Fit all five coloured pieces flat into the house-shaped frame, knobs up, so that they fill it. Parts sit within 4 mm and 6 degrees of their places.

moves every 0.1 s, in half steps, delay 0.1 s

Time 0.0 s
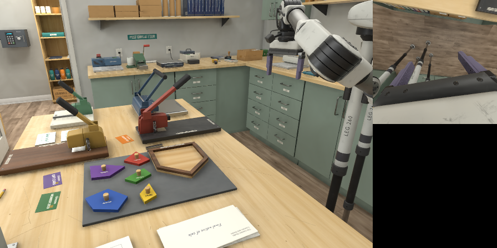C520 R594547498501600500434501575110e593518414

hold
R496500488
R488502470500498500500
R476502444500496500500
R466504422500490500500e528518432
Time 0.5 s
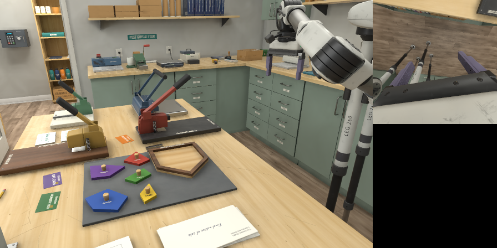C520 R592547494501600500434501575110e594519411

R459504408500484500500e552498416
R457504404500476500500e560494416
R457504400498472500500
R457506400498470500500e564498430
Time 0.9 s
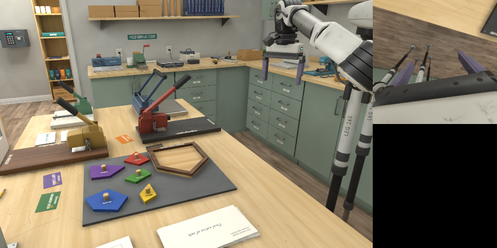C520 R584548476501600500424500566110e603521396

R455504400498468500500e572488434
R457502400500466502500e564496444
R457504400500468502500e552510452
R455506400500468500500
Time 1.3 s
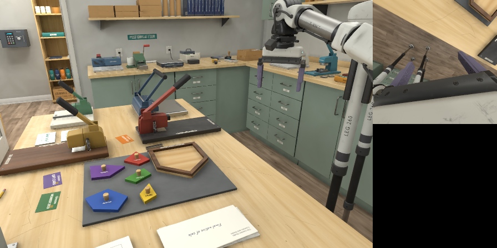C520 R576549455500600500412500547110e615520382

R455504400498468500500
R457504402498468500500e550490472
R457504402498468500500e552478478
R455504400500468502500e542486482
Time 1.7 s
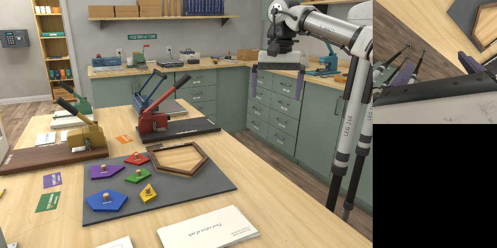C520 R567550434501600500403501525110e625522375

R455504400500468502500
R455504400500468502500
R457504402498468500500
R457504402498470500500
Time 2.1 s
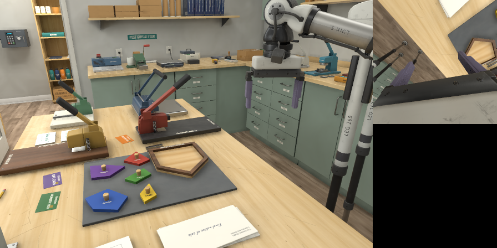C520 R558551413500600501400500503110e632521371

R457504404500476500500
R457504408500484502500
R466504424498492502500
R476502446498496500500
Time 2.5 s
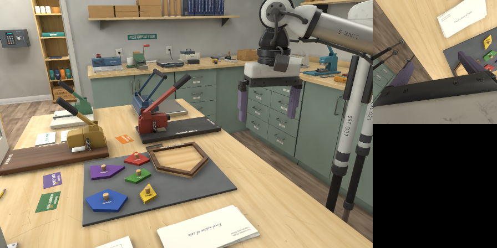C520 R550552394500600501401500487110e632522371

R486502468
hold
R498500498
hold
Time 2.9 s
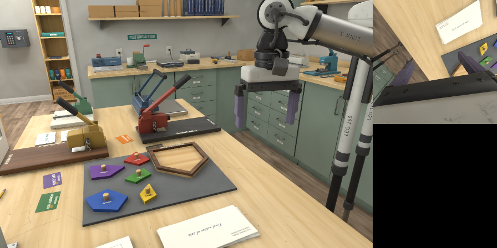C520 R547552388500600500401500486110e630523371

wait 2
B501499499
B504496496
B511490491
B519482485
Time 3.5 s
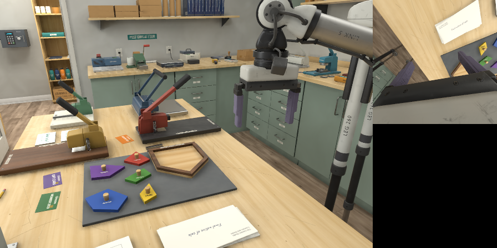C520 R546552388500600500401500486110e629523371

R496504500500500500500 B527474478
B533468473
B538464469
B542460466
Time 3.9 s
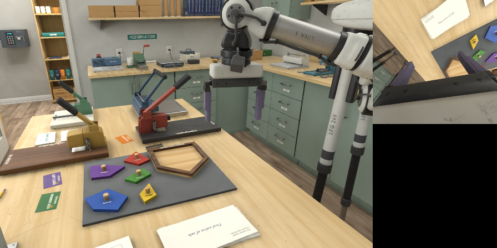C520 R527552399500600500400500492110e609523377

B544457463
B544456462
B544457463
B542459465
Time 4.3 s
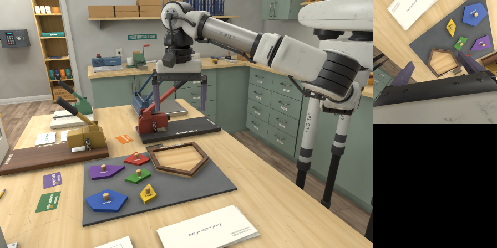C520 R494552421500600500400500502110e574523390

B539462468
B534467471
B529472476
B522479481
